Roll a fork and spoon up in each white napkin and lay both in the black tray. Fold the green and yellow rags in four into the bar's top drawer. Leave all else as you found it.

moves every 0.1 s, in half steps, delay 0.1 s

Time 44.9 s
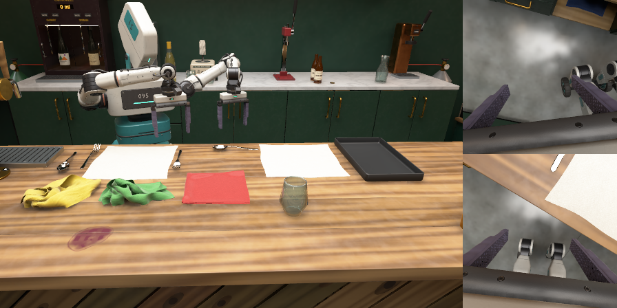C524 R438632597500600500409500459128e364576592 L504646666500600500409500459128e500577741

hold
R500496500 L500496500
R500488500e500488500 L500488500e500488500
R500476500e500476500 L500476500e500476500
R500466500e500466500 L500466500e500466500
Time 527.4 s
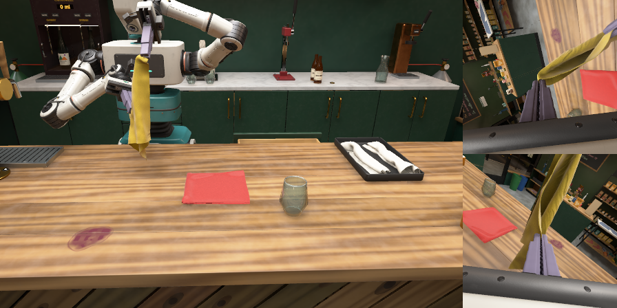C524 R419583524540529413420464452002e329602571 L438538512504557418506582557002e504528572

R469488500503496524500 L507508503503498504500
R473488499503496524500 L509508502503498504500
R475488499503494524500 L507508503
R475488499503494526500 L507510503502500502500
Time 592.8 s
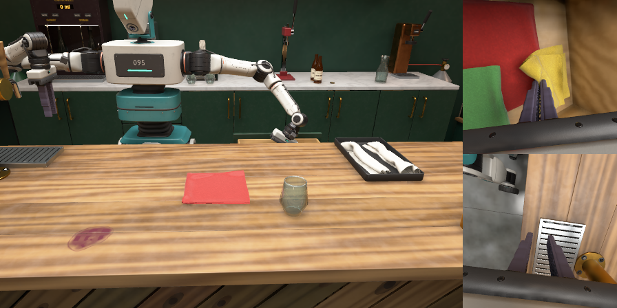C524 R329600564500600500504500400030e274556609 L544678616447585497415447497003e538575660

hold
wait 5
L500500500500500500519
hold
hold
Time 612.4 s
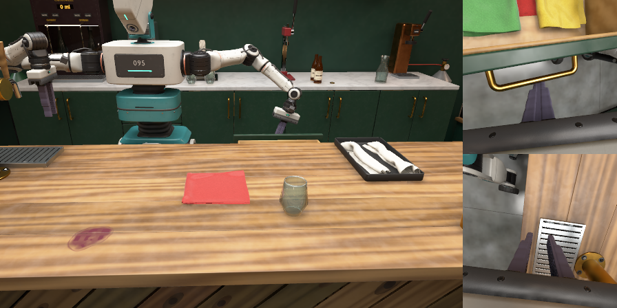C524 R329600564500600500504500400030e274556609 L559666660468595494405468495000e523559686

L502500459491498496500
L503498454491498496500
L503498453491498496500
L502498451491498496500
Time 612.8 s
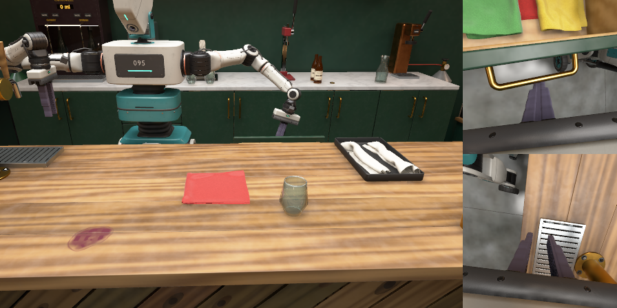C524 R329600564500600500504500400030e274556609 L559666651472595488404471496000e522560687

L502498449491498496500
L502498449491498496500
L502498449491498496500
L502498449491498498500
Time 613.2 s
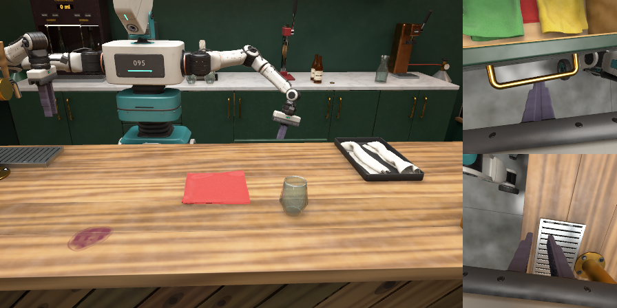C524 R329600564500600500504500400030e274556609 L560666641475595482403474496000e523561686

L502498449491496496500
L502498451491496496500
L501498455491498496500
L501498455491498496500
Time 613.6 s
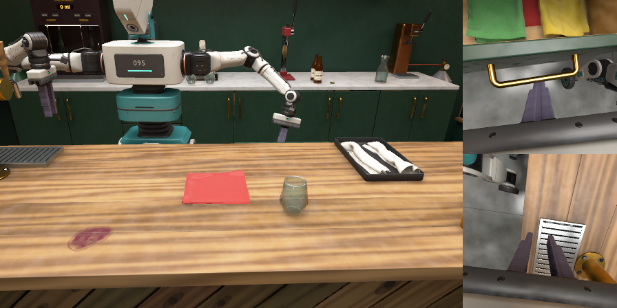C524 R329600564500600500504500400030e274556609 L560666632478595477403477495000e524562685

L501498457491498496500
L501498457491500498500
L501498457491500498500
L501498457491498496500
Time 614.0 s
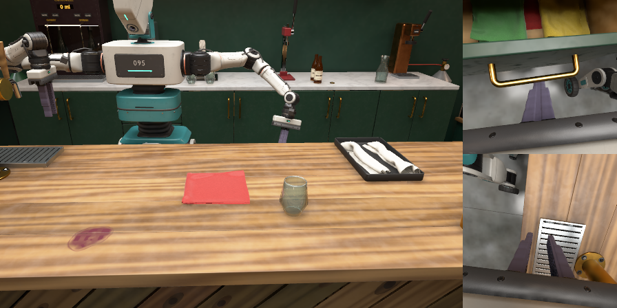C524 R329600564500600500504500400030e274556609 L560666623481594471402479496000e524563685

L502498459491498496500
L502498461493498495500
L502496461493498495500
L501496465491500496500
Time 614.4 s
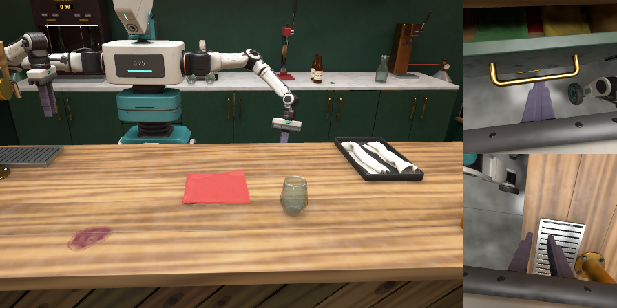C524 R329600564500600500504500400030e274556609 L561666615485593466402482495000e525565683

L501496467491500498500
L500498471493498497500
L501498473493498497500
L501498477
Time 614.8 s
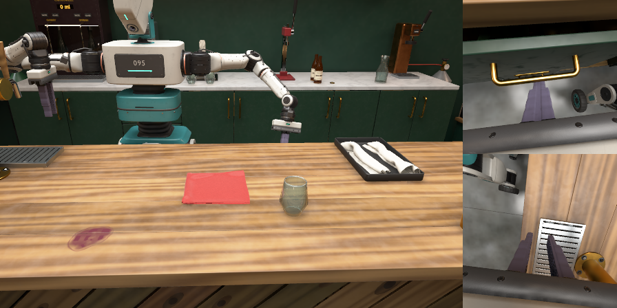C524 R329600564500600500504500400030e274556609 L561666609488592462401485495000e526566683

L502498479496500499500
L502498481
L501498484496500499500
L502498487
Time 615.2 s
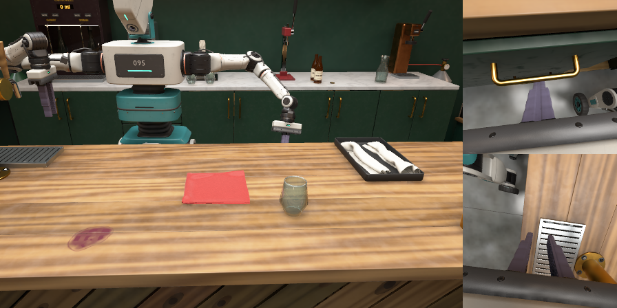C524 R329600564500600500504500400030e274556609 L561666605488591460401485495000e527567682

hold
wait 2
L501498496
L500498492
L500496490
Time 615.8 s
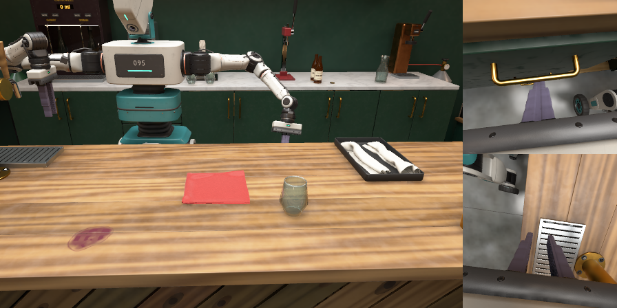C524 R329600564500600500504500400030e274556609 L561666604488591459401485495000e527567681

L502496489
L502496489
L502496487498500498500
L502498487
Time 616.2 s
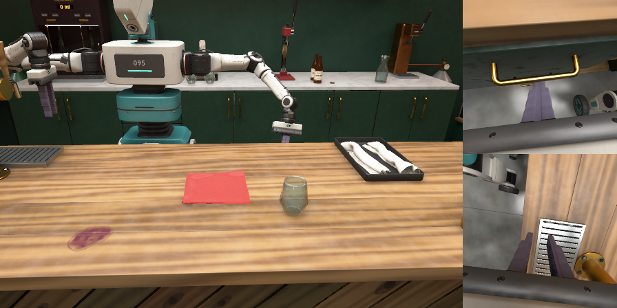C524 R329600564500600500504500400030e274556609 L561666603488591459401485495000e528567680

L500498490
L500498492
L501500494
L501500494
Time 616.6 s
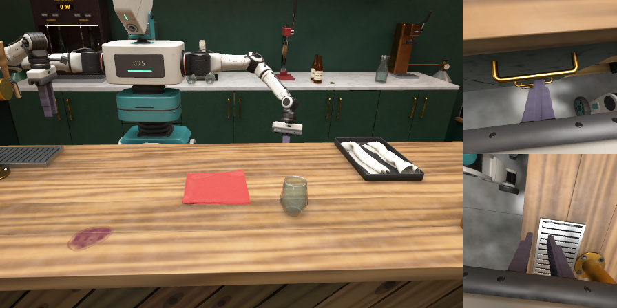C524 R329600564500600500504500400030e274556609 L561666600489590458401486496000e529567679

L501500494
L501500494
L500500492
L500500492
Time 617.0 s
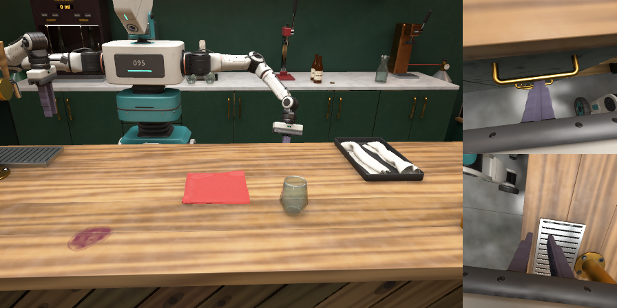C524 R329600564500600500504500400030e274556609 L562666599489590459401486496000e529567678

L500500488
L500498488
L500498488498500498500
hold
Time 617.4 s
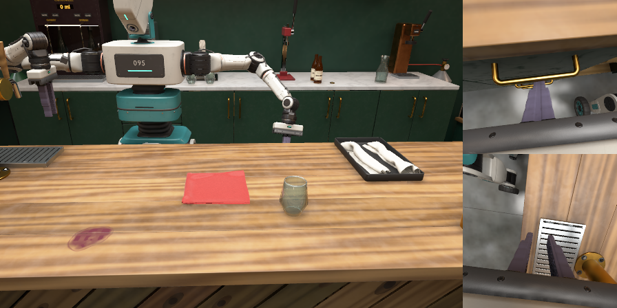C524 R329600564500600500504500400030e274556609 L562666599489591459401486495000e530567678

hold
L500494498498500502500
L500492508500500502500
L500490518502500502500
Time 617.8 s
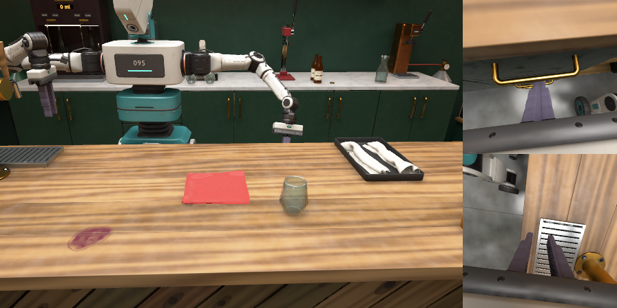C524 R329600564500600500504500400030e274556609 L562666599489591460401486496000e530567678

L500490529503500504510
L500486531507502505500
L501480533511502504520
L499472533511502504500
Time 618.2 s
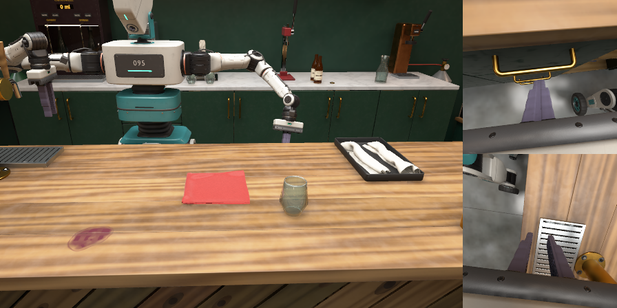C524 R329600564500600500504500400030e274556609 L562663604487592463401484496000e529565680

L499464535511502504530
L500458529511502504500
L499454525513502503510
L500448520513502503500
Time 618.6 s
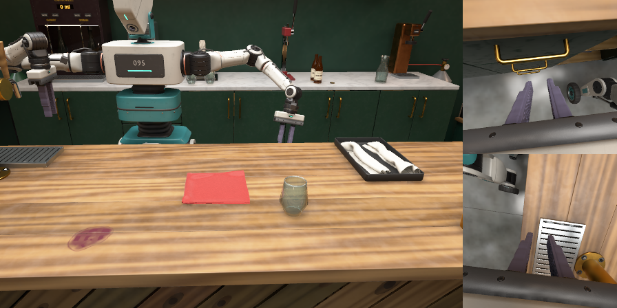C524 R329600564500600500504500400030e274556609 L562655611484594471402482495030e528559681

L504442518513504503510
L503436516513504503500
L502430512513502502510
L502430510513502502500
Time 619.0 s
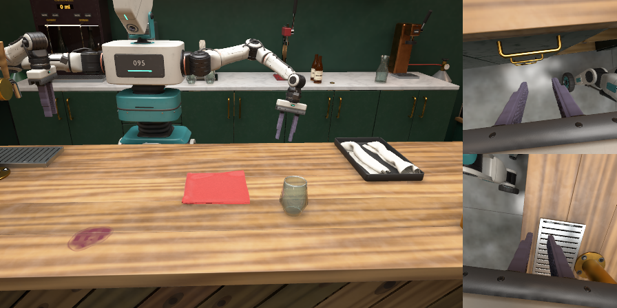C524 R329600564500600500504500400030e274556609 L562642615481596481402480496050e527551680

L502434508513504503500
L500442502511504502500
L500448498509502502500
L497452495509500502500
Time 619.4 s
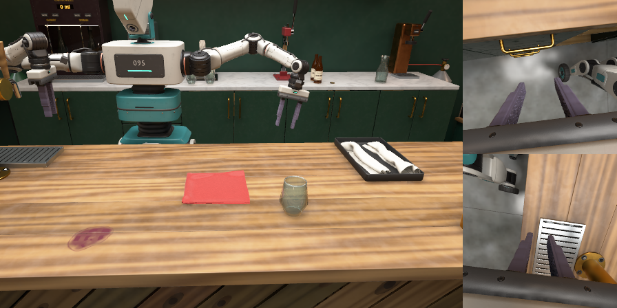C524 R329600564500600500504500400030e274556609 L563628617480597490402480496060e527544678

L496456489508500500500
L497460484508502500500
L495464485506502501500
L496480491
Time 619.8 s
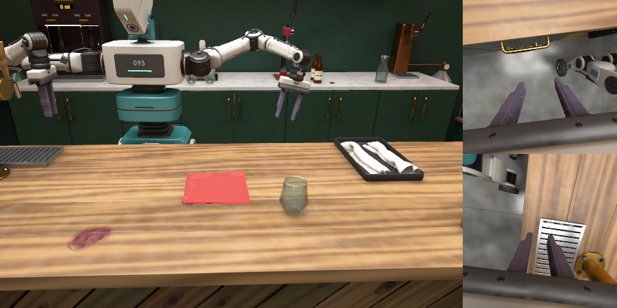C524 R329600564500600500504500400030e274556609 L562617614479598496402479495060e529540674

L499494496
hold
hold
E502499
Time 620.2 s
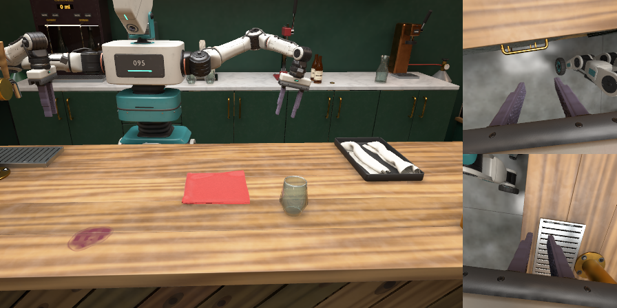C524 R329600564500600500504500400030e274556609 L561615613479598498402479495060e529540673

E517496
E544488
E577480
E607471
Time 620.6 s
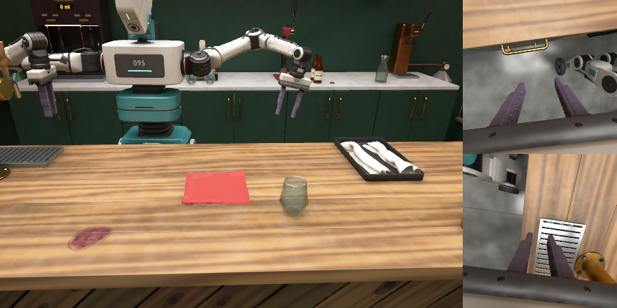C524 R329600564500600500504500400030e274556609 L561615613479598498402479495060e529540673

E629466
E638463
E634464
E617469
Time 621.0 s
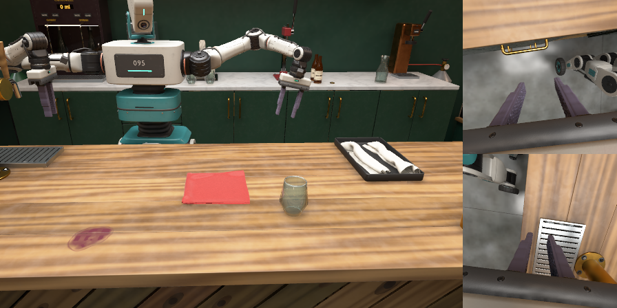C524 R329600564500600500504500400030e274556609 L561615613479598498402479495060e529540673

E588477
E553486
hold
hold
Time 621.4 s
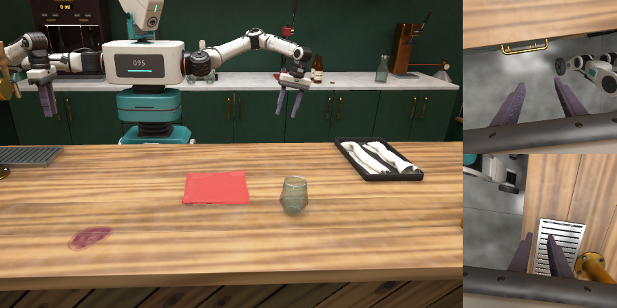C524 R329600564500600500504500400030e274556609 L561615613479598498402479495060e529540673

hold
hold
hold
hold
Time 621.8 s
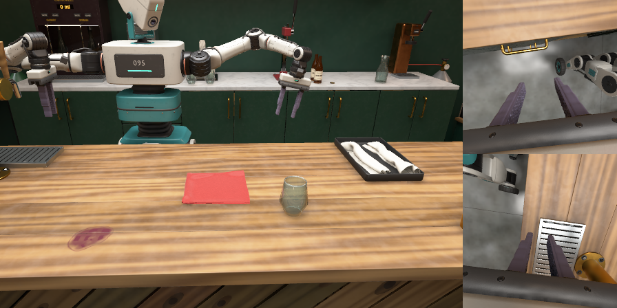C524 R329600564500600500504500400030e274556609 L561615613479598498402479495060e529540673

hold
hold
hold
hold
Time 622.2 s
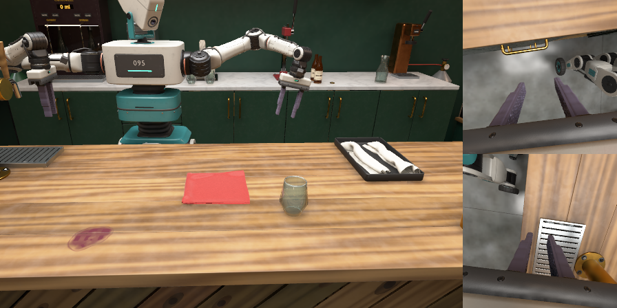C524 R329600564500600500504500400030e274556609 L561615613479598498402479495060e529540673

done
